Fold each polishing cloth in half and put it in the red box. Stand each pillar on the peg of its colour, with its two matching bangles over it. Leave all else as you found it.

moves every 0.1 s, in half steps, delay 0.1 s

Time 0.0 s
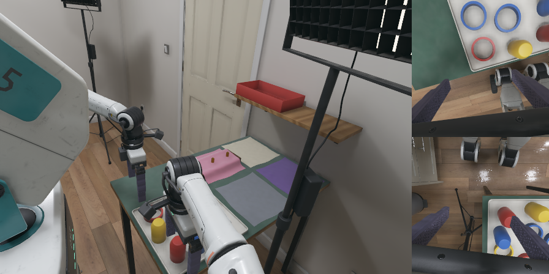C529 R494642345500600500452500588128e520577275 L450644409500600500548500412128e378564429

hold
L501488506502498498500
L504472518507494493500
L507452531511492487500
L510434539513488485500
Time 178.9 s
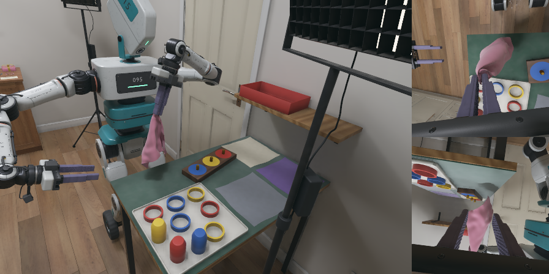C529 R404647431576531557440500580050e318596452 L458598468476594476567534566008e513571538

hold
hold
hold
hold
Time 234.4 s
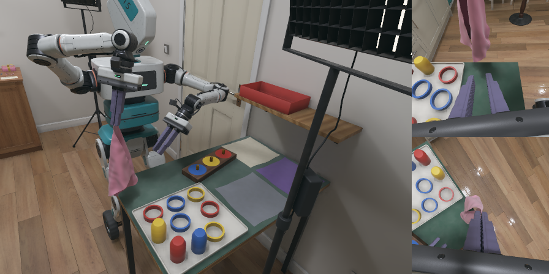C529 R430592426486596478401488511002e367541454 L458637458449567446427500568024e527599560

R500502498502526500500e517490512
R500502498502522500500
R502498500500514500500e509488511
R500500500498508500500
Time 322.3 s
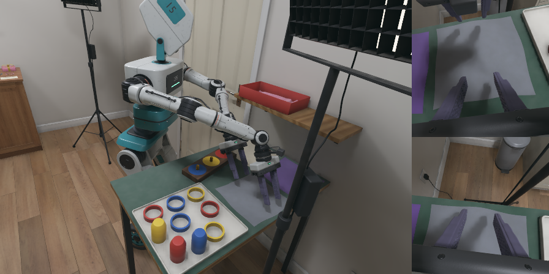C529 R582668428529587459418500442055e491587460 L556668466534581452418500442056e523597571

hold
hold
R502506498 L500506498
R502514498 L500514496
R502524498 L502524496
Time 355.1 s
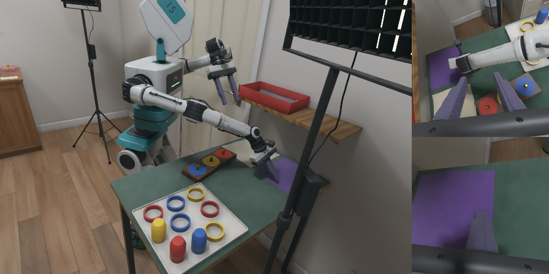C529 R600676474556580479426537444000e496592469 L536592501537582457413514452055e530556600

R509516507502498500500
R505514507
hold
hold
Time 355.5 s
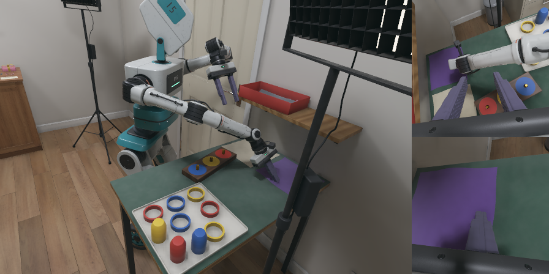C529 R601678475556580480426538444000e497594471 L536592501537582457413514452055e530556600

hold
hold
R500502500
R500504500
R500506500
R500508500
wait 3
R492508495
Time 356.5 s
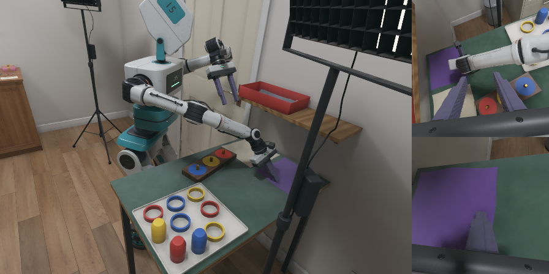C529 R601678475556580480426538444000e497595471 L536591501537582457413514452055e530556600

R481508488
R472508481
R466508479
R466508479
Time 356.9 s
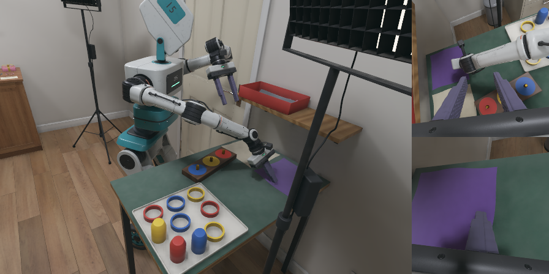C529 R598678473557580480427538444000e495593467 L536592501537582457413514452055e530556600

R466508479
R466510479
R466510479
R472510481
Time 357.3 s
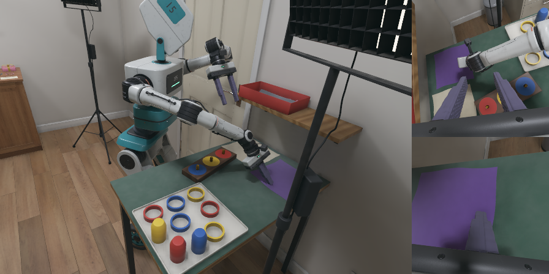C529 R591678469557580481427539444000e490589458 L536591501537582457413514452055e530556600

R483510488
hold
hold
R493510493
R477508486
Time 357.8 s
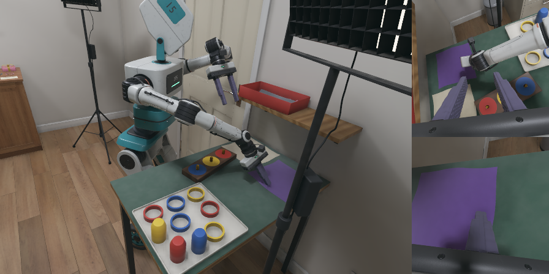C529 R589678468557580481427539444000e489589456 L536592501537582457413514452055e530556600

R460508476
R452508471
R453508469
R453508469
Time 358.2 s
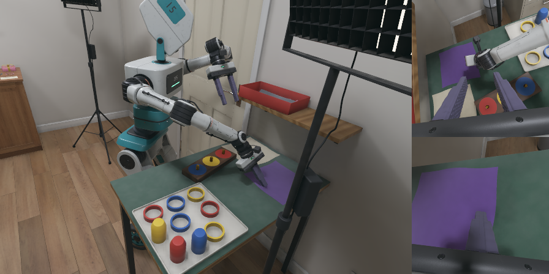C529 R583678464557580481427539444000e485587451 L536592501537582457413514452055e530556600

R453508469
R453508469
R452508471
R452508471
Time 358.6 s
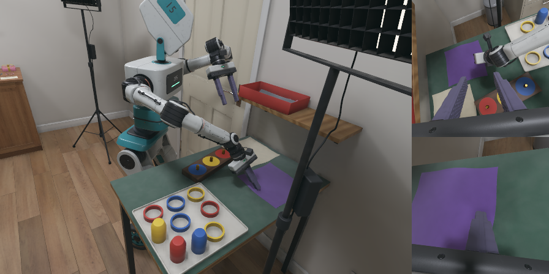C529 R572678458557580481427539444000e475585441 L536592501537582457413514452055e530556600

R452508471
R453508469
R453508469
R452508471
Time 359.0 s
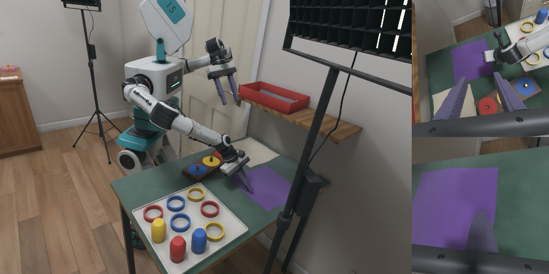C529 R564678453557580481427539444000e469585436 L536592501537582457413514452055e530556600

R452508471
R450508471
R451508469
R453508469
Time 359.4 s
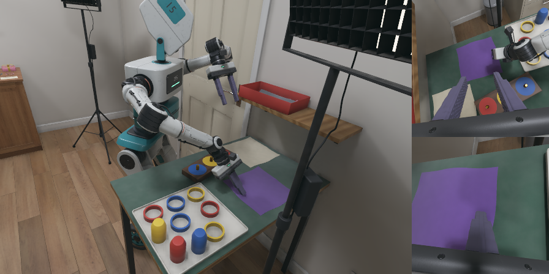C529 R553678447557580481427539444000e457585430 L536592501537582457413514452055e530556600

R452508471
R452508471
R452508471
R452508471
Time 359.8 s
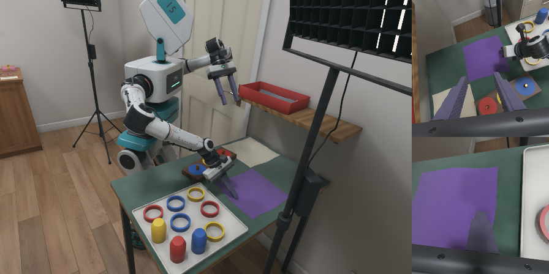C529 R544678441557580481427539444000e446585426 L536592501537582457413514452055e530556600

R454508474
R470508481
hold
hold
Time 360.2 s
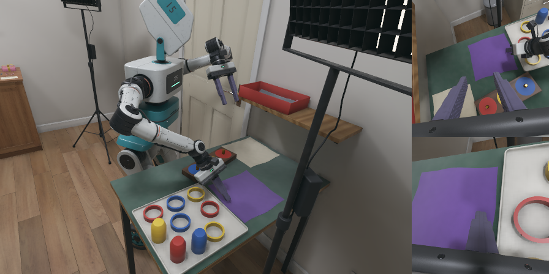C529 R538678437557580481427539444000e440586425 L536591501537582457413514452055e530556600

hold
R498494498
R496486498
R498488500
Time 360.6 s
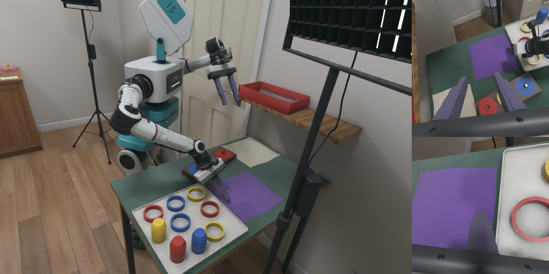C529 R537677437556580480426538444000e439585424 L536592501537582457413514452055e530556600

R498496500
hold
hold
R504494498498500502540 L503518488498498500500
R508488499496500504540 L508540475
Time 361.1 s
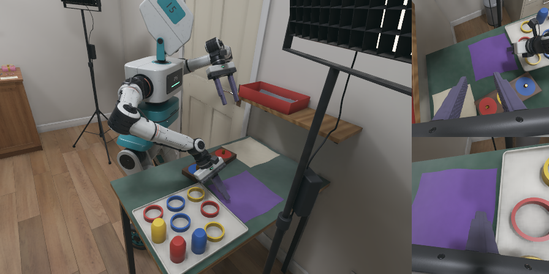C529 R537676437556580480426538444000e439585424 L536592501537582457413514452055e530556600

R512484499495500506540 L512560461498498502500
R514480497495502506540 L516572453496496504500
R516478498495502506540 L517578449496496502500
R516478498493500507538 L515578449496496502500
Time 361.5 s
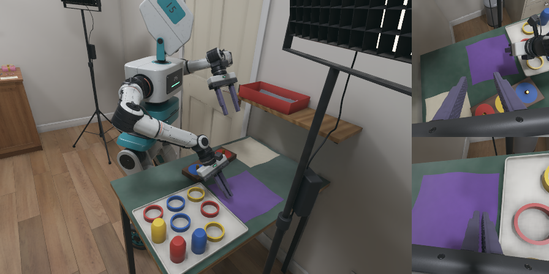C529 R539673437553582477425533443017e442583425 L538604493537582456414512450055e531562594

R518480498493500507500 L515578449494496501500e497540464
R520482498495500508500 L517580451494496501500e497540470
R524484498495500508500 L516582455494496501500e495542467
R533488495493502509500 L514584461496496504500
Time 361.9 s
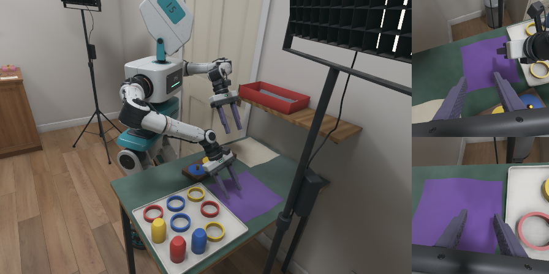C529 R543668436549583474423527442055e448580427 L542621482537581455416509447055e531572586

R547492492493502511500 L511588469496498504500
R559496489493502513500 L510590475494498501500
R567500488491502515500 L510592481494496501500
R571502489491502515500 L508592483494496501500
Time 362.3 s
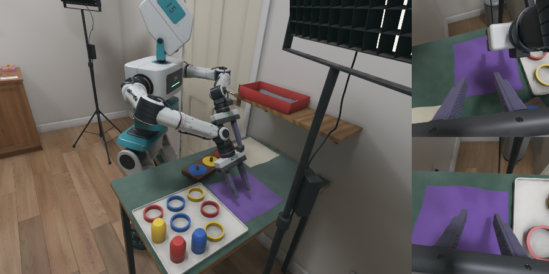C529 R553666434541586469420517442055e461578432 L544640475536580453417505445055e530583581

R573502489491502515500 L508592483494498503500e491552487
R569504488493502513500 L507588485494498503500e489550487
R555502491493500509500 L507570489e489540489
R539502494495500508500 L503548492
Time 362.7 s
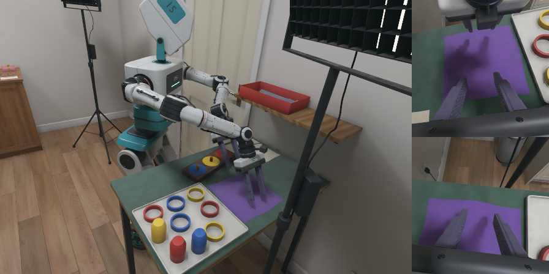C529 R569667432530588463418504443055e479581445 L546660471536579451418501443055e528595578

R518500496 L500522496498500500500
R506500499498500500500 L500508500
hold
hold
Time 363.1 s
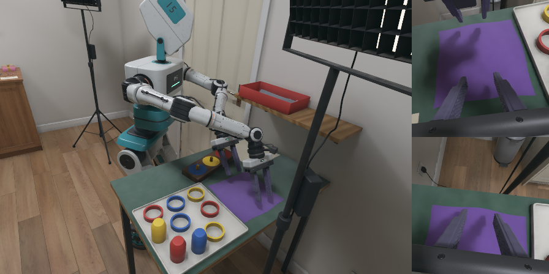C529 R574667431526588461418499443055e485584451 L547667470536579450418500442055e526599577

R500508498 L502506498
R502516496 L502516498
R503526494 L502526496
R503532494500502498500 L502532496
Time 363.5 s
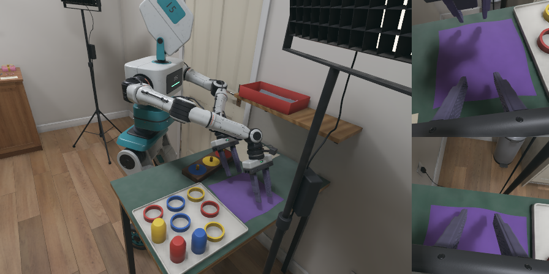C529 R574669431527588461418499443055e485585451 L547669470536579450418500442055e526600577

R503536494 L500534496
R503532494 L502532496500502500500
R502526498 L502526498
R502518498 L500518500
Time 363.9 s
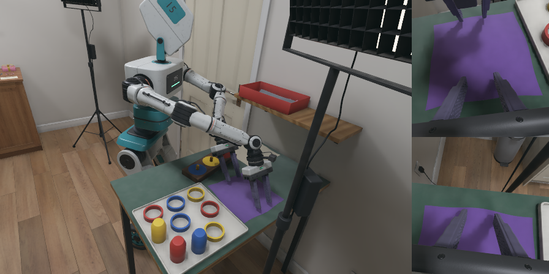C529 R575676429527588461418500443055e486589453 L547676469535579449418500443055e524604576

R500510500 L498510500
hold
hold
hold
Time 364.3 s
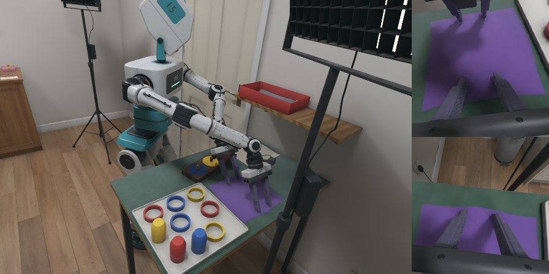C529 R575679429527588461418500443055e487591454 L547678469535579449418500443055e523606575

L502500500
R500504498 L502502498
hold
R502504498 L500502498
R502506498 L500504498
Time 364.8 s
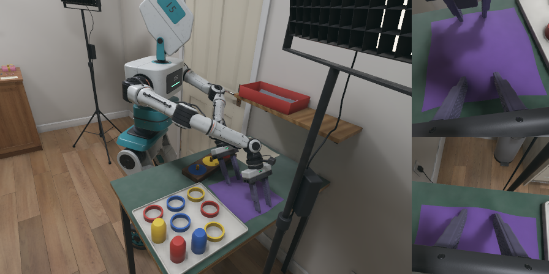C529 R575679429527588461418500443055e487591454 L548679468535579449418500443055e523606575

L500504498
hold
hold
R500508500 L500506498
hold
L500508500
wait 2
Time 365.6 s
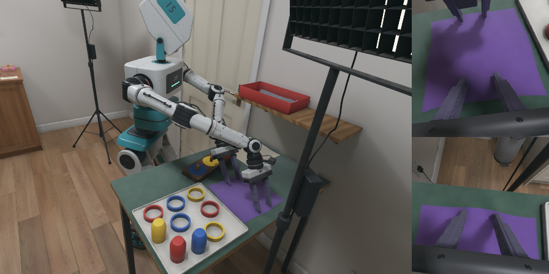C529 R575679429527588461418500443055e487592454 L548679468535578449418500443055e523606575

R500510500502500500491 L500508498502500502490
L500508498502500502490
L500508498500500500490
R502510500500500500491
R502512500 L502508500502498502490
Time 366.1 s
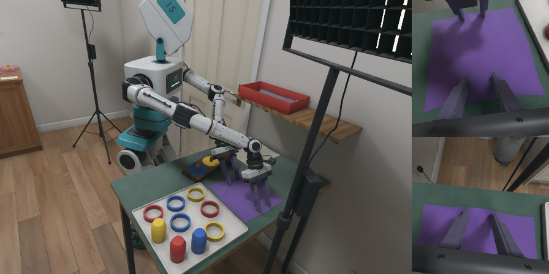C529 R575679429527588461418500443046e487592454 L548679468535578449418500443045e523606575

R502512500502500500491 L502510500502500502490
L502510500500500500490
R500512500502500500491 L502510500500500500490
L502510500502500502490
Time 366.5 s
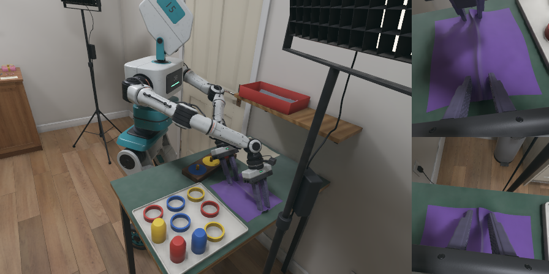C529 R575679429527588461418500443032e487592454 L548679468535578449418500443035e523606575

R500512500500500500491 L502510500502500502490
L502512500502500500490
R500512500502498502493 L500512500502500500492
L500512500502498502492
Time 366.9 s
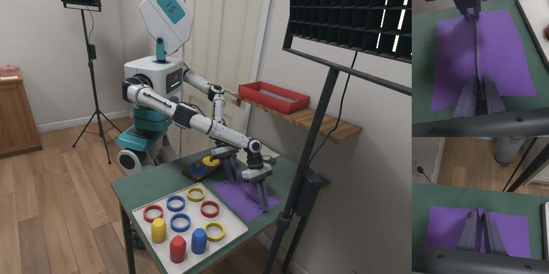C529 R575679429527588461417500444015e487592454 L548679468535578449418500443016e523606575

R498512500500500500497
L504510502502500500495
R500514500
R500514500502500502500
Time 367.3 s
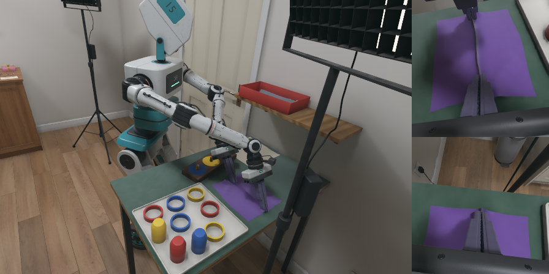C529 R575679429528588461418501443002e487592454 L548679468535578449418500443002e523606574

R500514500502500502497 L502512500
hold
L502510502
hold
hold
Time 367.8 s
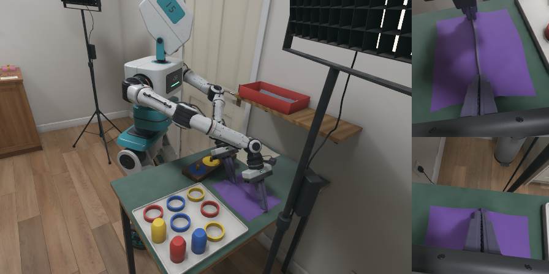C529 R575679429527588461418500443002e487592454 L548679468535578449418500443002e523606575

R498512500 L502512500
hold
R500514500 L502510502
hold
hold
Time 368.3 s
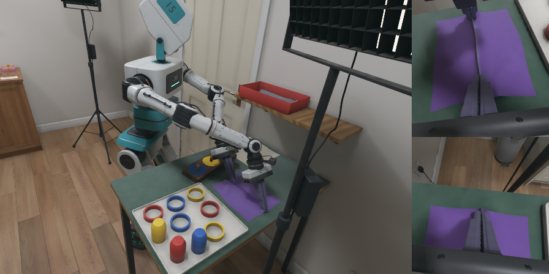C529 R575679429527588461418501443002e487592454 L548679468535578449418500443002e523606574

L502512500
hold
hold
R498508500 L502506500
R498504500 L502502500
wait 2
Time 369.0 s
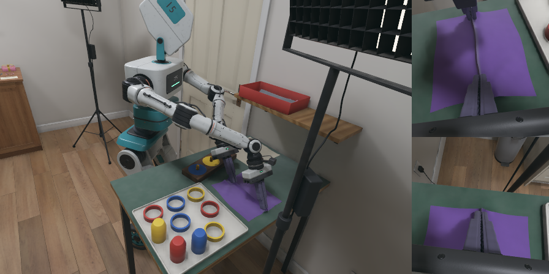C529 R575679429527588461418501443002e487592454 L548679468535579450418500443002e523606574

R500494500 L502490502
R500480500 L500478502
R500464502 L500464500
R498456502 L498456500
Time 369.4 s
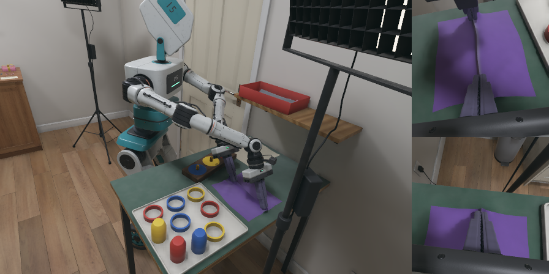C529 R575677429527588461418500443002e487590453 L548677468535579450418500443002e523605575

R498454502 L500454502500498500500
R500454502500498502500 L500454502
R500454502 L498454502
R498454502 L498454502e509468507
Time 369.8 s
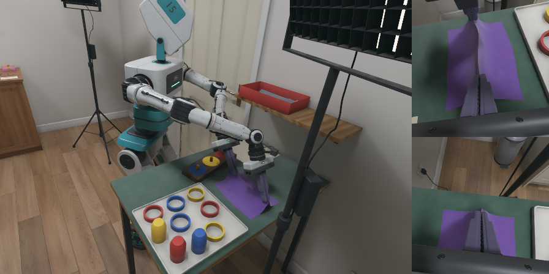C529 R575666429527588461418500442002e485583451 L548665468536579450418500442002e526599576

R498454504 L498454504
R498454504 L498454504
R498454504 L498454502
R498454502 L500454504
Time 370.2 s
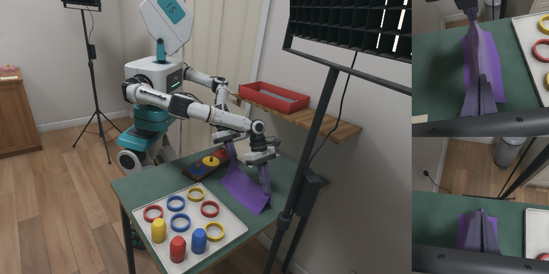C529 R574656430527588462418500442002e483578449 L547655469536579450418500442002e527593577

R498454502 L498454504
R498456504 L498456502
R498466504 L498464502
R498476502 L498476502
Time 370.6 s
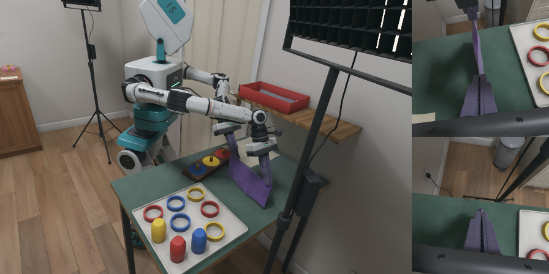C529 R574647431527588462418500442002e482574449 L547646470536579450418500442002e528589578

R500488500
L500498500
hold
L500500500
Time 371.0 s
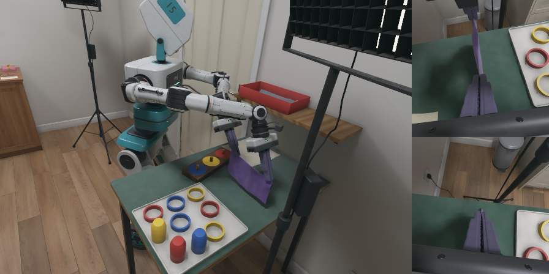C529 R574643431527588462418500442002e482573449 L547643470536579450418500442002e528588579

hold
hold
hold
R493482505502502498500 L497482508500502498500
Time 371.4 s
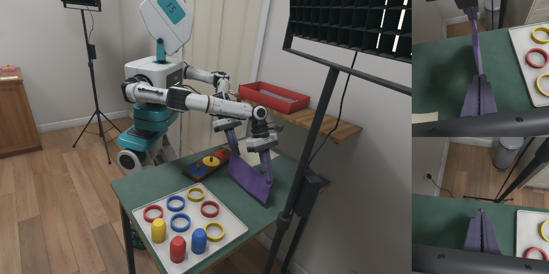C529 R574644431527588462418500442002e482573449 L547643470536579450418500442002e528588579

R487462513502504496500 L493462515502504496500
R480440518503508494500 L490442523504506496500e508456519
R476430520505510492500e473456487 L487430527507508495500
R472424521507510493500 L487426529507510493500
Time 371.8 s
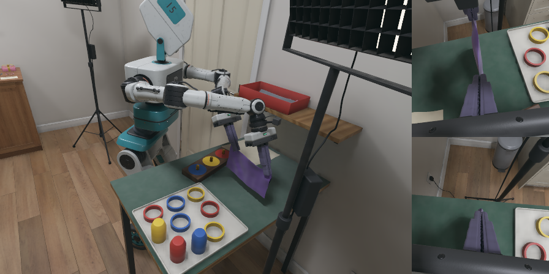C529 R571634434529588462416504446002e477566446 L545633474536579450416504445002e530580582

R472424521505508494500 L485426529507510493500
R474424522505508494500 L485426529507508495500
R474424522505510492500 L485424529507510495500
R470424517505510492500 L484424525505510492500
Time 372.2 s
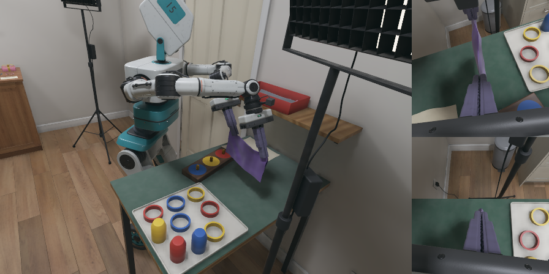C529 R565619438531588463414510451002e472560444 L542619479537579451413509451002e531573586

R469424513505510492500 L482424518505508492500
R467424507505510492500 L481424512505508492500
R466424501505510492500 L479424508505508492500e484452499
R464426499505508492500 L478424504505508490500e480450496
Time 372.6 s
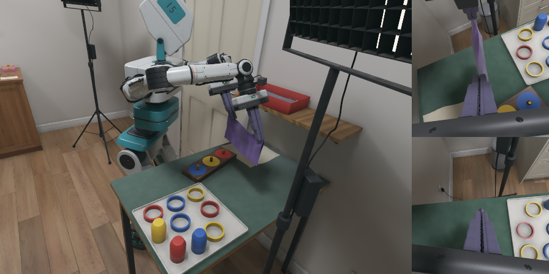C529 R559602441534587463411517458002e465553442 L538602484538579451411516458002e530564588

R464424499505508492500 L478424504505508490500e478454494
R466424499503510492500 L478426504505508492500e478460494
R466424501503510492500 L480424504505508492500e476458494
R466426499503508492500 L478424504505508492500e474458494
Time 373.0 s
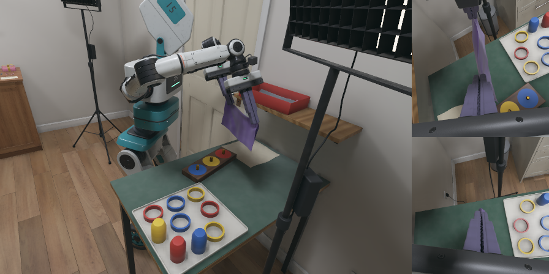C529 R551585441537585464410524464002e457548441 L533585485540578451410523464002e525554587

R466428497503508492500 L478428504505508492500e472462493
R472442499503506494500 L484442502503506492500
R482460500502504496500 L490460503503504494500
R492480499 L496480502
